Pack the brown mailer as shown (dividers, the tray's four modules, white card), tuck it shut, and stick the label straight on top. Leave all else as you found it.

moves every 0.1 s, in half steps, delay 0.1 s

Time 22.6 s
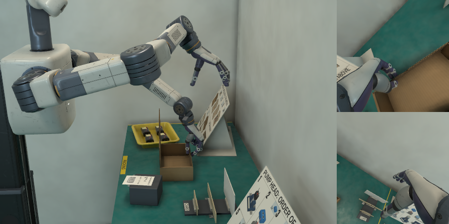C518 R535596619500600500600500503096t515488623i521606624m504606625r487607622l472604602e479562542 L522699702465594501406465500007t515461624i524440625m506438625r490460566l479461559e451601728

Lt500496500
Lt501494498i499504499m500504499
Lt502484493i498509497m500509496r500500498l500499498
Lt503474487i497514495m499514494r500500497l501500497
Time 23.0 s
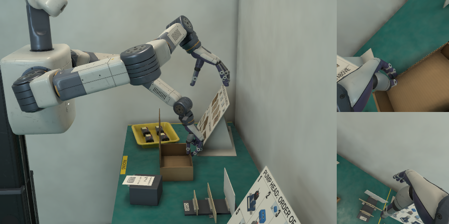C518 R535595619500600500600500503096t515488623i521606624m504606625r487607622l472604602e479562542 L522699702465594501406465500004t515458624i524441625m506439625r490460566l479461559e450601728

Lt503475486i497515494m499512494l501499497
Lt503474487i498515494r500500497l501499498
Lm500511495r500500497l501500498
L497500500500492500500t503476487l500500498
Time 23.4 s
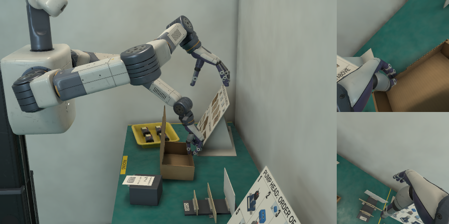C518 R535596619500600500600500503096t515488623i521606624m504606625r487607622l472604602e479562542 L522699702466594501406466500000t515455623i523442625m505443624r490460562l479460556e450601728

L493498505500474500500t503475487r500500497l500500498
L490496507499458499500e496488507
L489498506500454500500r500499497l500499498
L486498503499454501500
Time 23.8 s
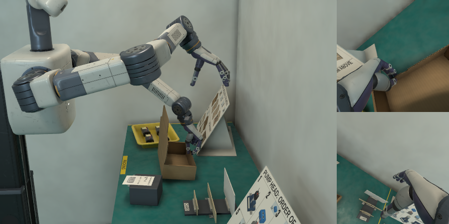C518 R535596619500600500600500503096t515488623i521606624m504606625r487607622l472604602e479562542 L521699703467594494407466483000t515456623i524443625m506443624r490460559l479460554e450600729

L485498502499454501500
L482500499500454500500r499499499l500499498
L480500495500454500500
L480500492499454501500
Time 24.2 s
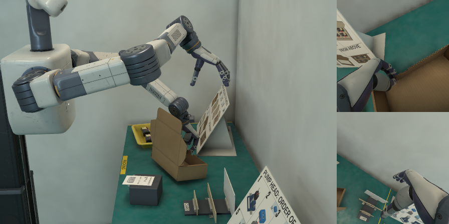C518 R535596619500600500600500503096t515488623i521606624m504606625r487607622l472604602e479562542 L517699703472594481421466449000t515456623i524443625m506443624r490459557l478459551e448599730

L478500491499454501500r500498499e499498501
L478500488500454500500e504494498
L478498485500452500500e501502499
L477498481499454501500e503506497
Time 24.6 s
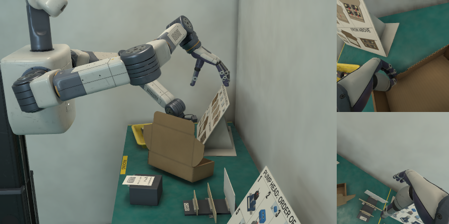C518 R535596619500600500600500503096t515488623i521606624m504606625r487607622l472604602e479562542 L512699700480594473444466425000t515456623i524443625m506443624r490457556l478458551e448599731

L475500480499454501500
L478500477500454500500
L479500472500454500500
L479500470499456501500
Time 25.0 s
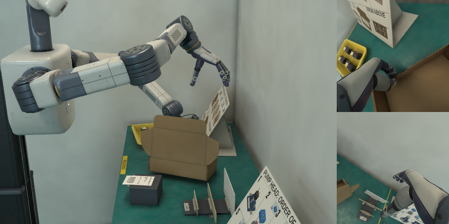C518 R535596619500600500600500503096t515488623i521606624m504606625r487607622l472604602e479562542 L508699695491594467474466410000t515456623i524443625m506443624r490457556l478458551e448601730

L482500470499460501500
L485500475499468501500e510504490
L491500486500480500500e507502493
L497498494500490500500e503502497
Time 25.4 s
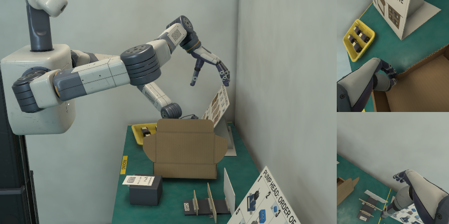C518 R535595619500600500600500503096t515488623i521606624m504606625r487607622l472604602e479562542 L504699689500594466500466406000t515456623i524443625m506443624r490457556l478458551e450603728

L497500497e500502500
Le500500500
hold
hold
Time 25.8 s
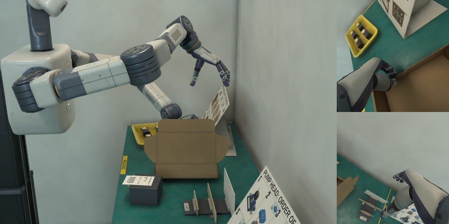C518 R535595619500600500600500503096t515488623i521606624m504606625r487607622l472604602e479562542 L504699689501594466502466406000t515456623i524443625m506443624r490457556l478458551e450603727

hold
L511502483500498500500
L520502467499496499500
L521502462
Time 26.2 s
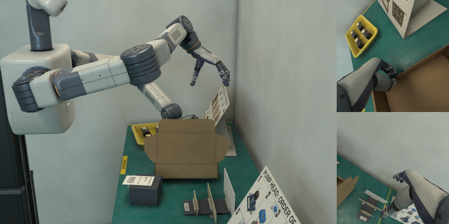C518 R535595619500600500600500503096t515488623i521606624m504606625r487607622l472604602e479562542 L506699686501594466503466406000t515456623i524443625m506443624r490457556l478458551e453604725

L519504468500498500500
L512502478500498500500t503476488i497515494
L507500490
L503500497
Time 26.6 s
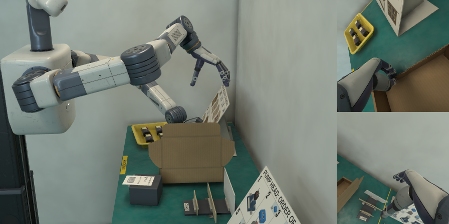C518 R535596619500600500600500503096t515488623i521606624m504606625r487607622l472604602e479562542 L509700680502594466505466406000t515456623i525443625m506443624r490457556l478458551e456605721

L501500499
hold
hold
L502504486500496500500e511498488
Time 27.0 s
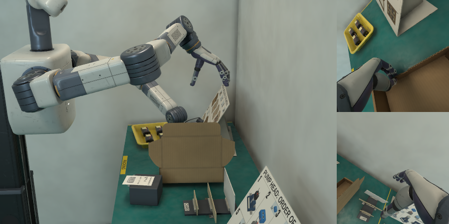C518 R535596619500600500600500503096t515488623i521606624m504606625r487607622l472604602e479562542 L509700680502594466505466406000t516456623i525444625m506443624r490457556l478458551e456605721

L503506473500494500500
L505506474
L504508484499498501500
L503506491
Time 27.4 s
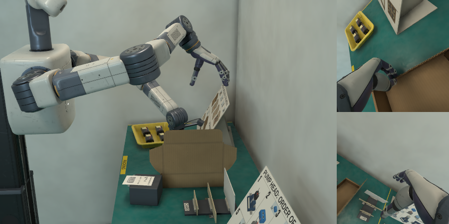C518 R534595619500600500600500503096t515488623i521606624m504606625r487607622l472604602e479562542 L510700676503594467508466406000t515457624i525445624m506443623r490457556l478458551e459606718

hold
Lt504474486i496512494
hold
hold
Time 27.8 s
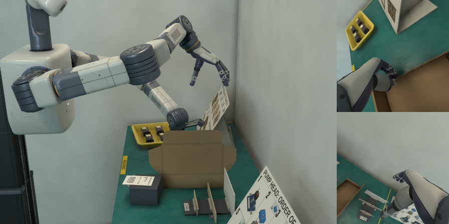C518 R534595619500600500600500503096t515488623i521606624m504606625r487607622l472604602e479562542 L510700676503594467508466406000t515457623i524445624m506443624r490457556l478458551e459606717

L501500499500500500500
hold
hold
L500500503
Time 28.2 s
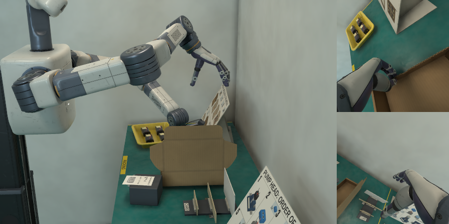C518 R535596619500600500600500503096t515488623i521606624m504606625r487607622l472604602e479562542 L510700676502594467508467406000t515456623i523444624m506443623r490457556l478458551e459606717

hold
Lt503482492i498509496m499507497
Lt501495498i499503499m500502499
Lt500501500i500499500m500499500
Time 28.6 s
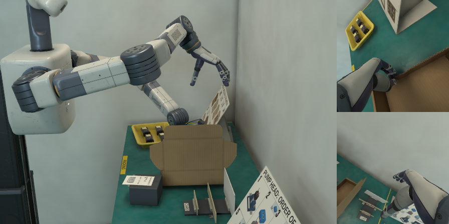C518 R535595619500600500600500503096t515488623i521606624m504606625r487607622l472604602e479562542 L510700676503594467508467406000t515457623i523444624m506443624r490457556l478458551e459606717

Lt500503500i500496500m500497500
Lt500506500i501494500m500494500
Lt500514500i501488501m500487501r500501502l500501501
Lt500514500i500493501m500491501r500502506l501502505
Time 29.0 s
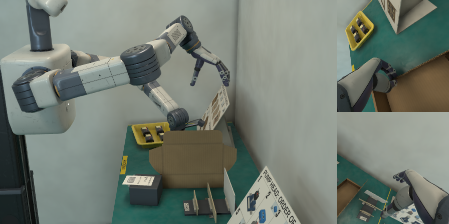C518 R535595619500600500600500503096t515488623i521606624m504606625r487607622l472604602e479562542 L510700676503594467508466406008t515462623i524440624m506439624r490457556l478458551e459606717

Lt500509501i500496501m500496502r500502505l500502504
Lm500501501r500503505l501501506
Li500499500r500502503l500501504
L499496499r500501503l501501504
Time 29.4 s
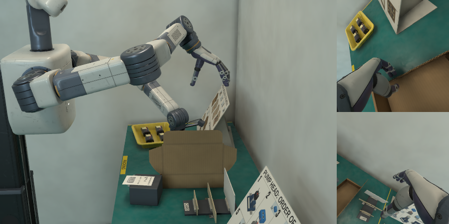C518 R535596619500600500600500503096t515488623i521606624m504606625r487607622l472604602e479562542 L510700676503594467508466406026t514474624i524433625m506432625r490460562l479461556e459606717

L500480497499500499500l500500502
L501464496r500499502
L501458496l500500501
L500462497
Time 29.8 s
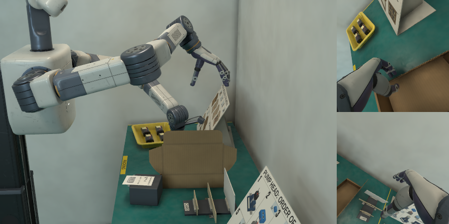C518 R535596619500600500600500503096t515488623i521606624m504606625r487607622l472604602e479562542 L510695675503594466508466406026t515473624i524432625m506433625r490460565l478461559e458603719

L500474500
L500486500r500500501
hold
hold
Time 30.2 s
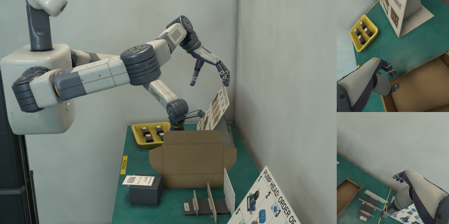C518 R535596619500600500600500503096t515488623i521606624m504606625r487607622l472604602e479562542 L510689675503594466508466406026t515473624i524432625m506433625r490460566l479461560e458601720

hold
L500462500
L500422500e495456517
L501408501
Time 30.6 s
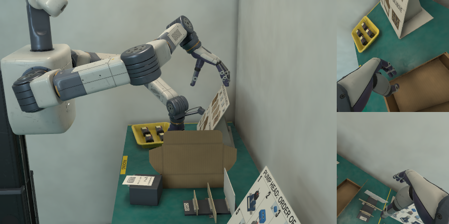C518 R535596619500600500600500503096t515488623i521606624m504606625r487607622l472604602e479562542 L510681675503594466508466406026t515473624i524432625m506433625r490460566l479461560e457597722

L500410500
L500410500
L501412501
L501412501e495458509
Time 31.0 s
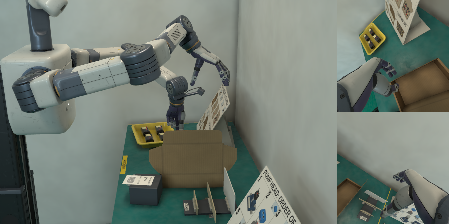C518 R535595619500600500600500503096t515488623i521606624m504606625r487607622l472604602e479562542 L510663675504594466508466406026t515473624i524432625m506433625r490460566l479461560e456590725

L500410500
L500410500
L500418500
L500450500
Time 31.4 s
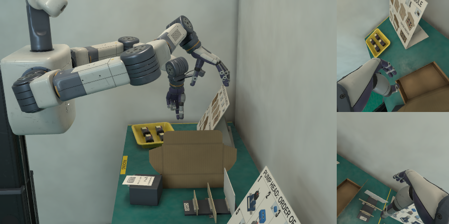C518 R535595619500600500600500503096t515488623i521606624m504606625r487607622l472604602e479562542 L510641675503594466508466406026t515473624i524432625m506433625r490460566l479461560e454580727

hold
hold
hold
hold
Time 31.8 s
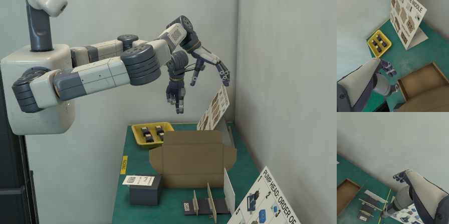C518 R535596619500600500600500503096t515488623i521606624m504606625r487607622l472604602e479562542 L510640676503594466508466406026t515473624i524432625m506433625r490460566l479461560e454579727

hold
B500500496
B500500482
L501500499 B500500465
B500500450
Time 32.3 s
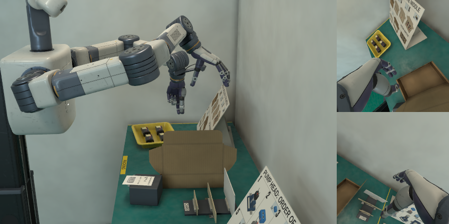C518 R535595614500600500600500499096t515488623i521606624m504606625r487607622l472604602e476562536 L513640671502594466505466406026t515473624i524432625m506433625r490460566l479461560e460579723

B500500441
B500500439
B500500444
B500500457
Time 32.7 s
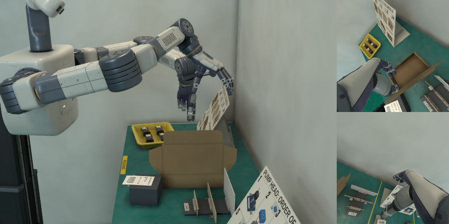C518 R534596589500600500599500483096t515488623i521606624m504606625r487607622l472604602e465562524 L521640649496594466490466407026t515473624i524432625m506433625r490460566l479461560e475579710

B500500473
hold
hold
L517502461487522505500 B500500500
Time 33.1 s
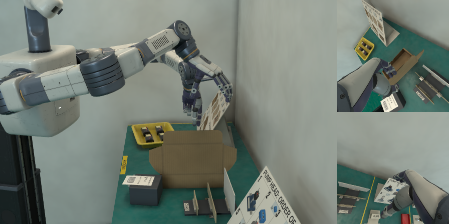C518 R531596575500600501597500475096t515488623i521606624m504606625r487607622l472604602e456562516 L524639636493594467481466408026t515473624i524432625m506433625r490460566l479461560e484579701

L532504418476544511500
L536512405472552512500
L532524415474554511500
L529544431483558506500
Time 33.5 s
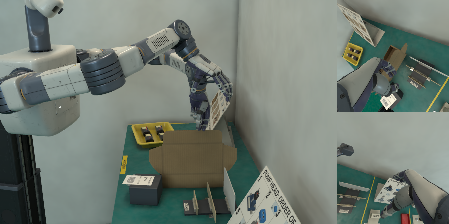C518 R531595575500600500597500475096t515488623i521606624m504606625r487607622l472604602e457562516 L528641622477588458462452421026t515473624i524432625m506433625r490460566l479461560e487582694

L522562447494558500500e518528448
L514574456503556491500e515524451
L511584459511556483500e511530453
L508590461515554475500e508532456
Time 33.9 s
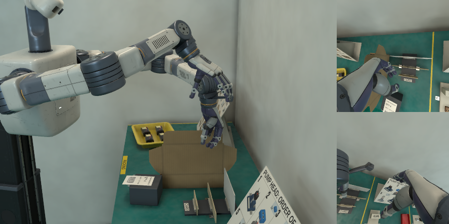C518 R531596576500600500597500475096t515488623i521606624m504606625r487607622l472604602e456563516 L533653610459585467433447447026t515473624i524432625m506433625r490460566l479461560e492588683

L507592466516548468500e506528462
L505594469513544460500e502534472
L503592470510542454500e500536473
L500582473507536457500
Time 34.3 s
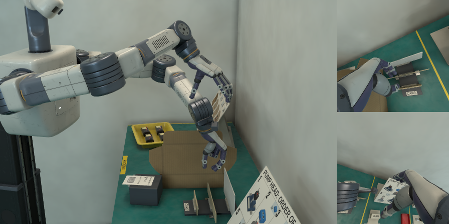C518 R531596575500600500597500475096t515488623i521606624m504606625r487607622l472604602e456562516 L535676602475597493406474476026t515473624i524432625m506433625r490460566l479461560e493597672

L499574475506532462500
L499552483503522473500
L498530490501512484500
L500512497
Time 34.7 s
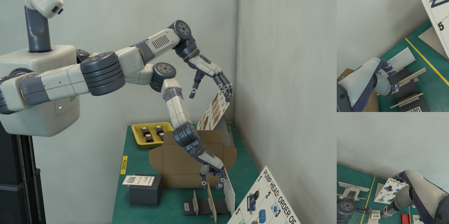C518 R531596575500600500597500475096t515488623i521606624m504606625r487607622l472604602e456562516 L537689598498600500400498495026t515473624i524432625m506433625r490460566l479461560e492604669

hold
hold
hold
L500520497501502499500t500494500i500504500m500505500
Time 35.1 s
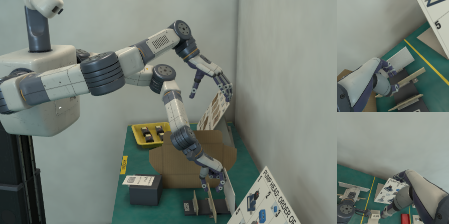C518 R531596575500600500597500475096t515488623i521606624m504606625r487607622l472604602e456562516 L536690598500600499400500496026t515473624i524432625m506433625r490460566l479461560e492604669

L498538496
L498542496i500504500m500505500e497520483
L499538499t500495500i500504500m500505500e498516482
L500534500t500495500i500504500m500505500
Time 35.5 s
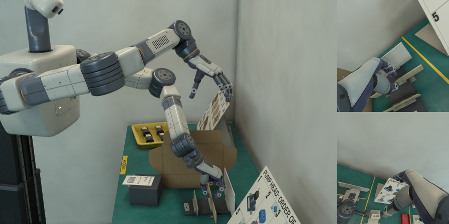C518 R531596575500600500597500475096t515488623i521606624m504606625r487607622l472604602e456562516 L536699597500600500400500497015t515467625i524437625m506439625r490460566l479461560e491608666

L500532500i500504500m500505500
L500520500t500495500i500505500m500505500
Lt500495500i500505500m500505500
Lt500495500i500505500m500506500
